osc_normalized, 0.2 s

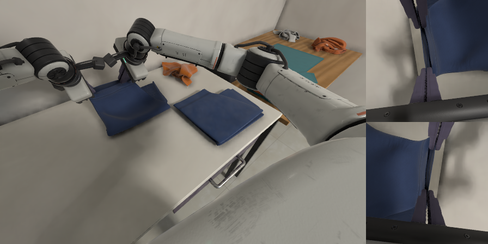R 710 -73 956, 62 27 -74, 74 12 66, 5. L 690 49 958, 68 -7 -73, -74 -11 -67, 2. Base. Head -29 49. Camera 139 -37 1282, 58 -32 -75, -48 -88 0

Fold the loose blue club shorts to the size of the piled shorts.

[0.128, 0.023, -0.142, 0.011, -0.068, 0.000, 0.90, 0.130, 0.024, -0.142, 0.005, -0.064, 0.000, 0.92, 0.000, 0.000, 0.000, 0.000, 0.000]
